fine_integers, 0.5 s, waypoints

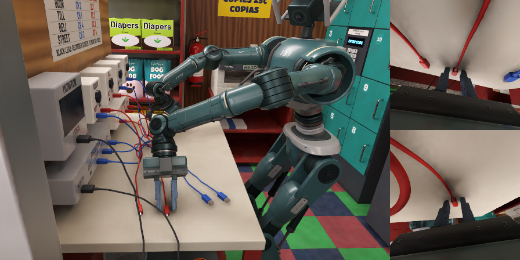R 479 -63 16, -52 -24 -82, 42 -91 0, 26. L 531 478 16, -6 65 -75, -100 -10 0, 26. Base. Camera 517 1041 456, -8 -92 -38, -100 7 4
47855,-6349,1557,28147,6148,-8876,2569,53137,47795,1565,-19012,17244,7093,2578,0,0,0

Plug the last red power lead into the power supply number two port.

47857,-6345,1557,28150,6171,-8893,0,53183,47710,1467,-19022,17266,7066,0,3,28,0
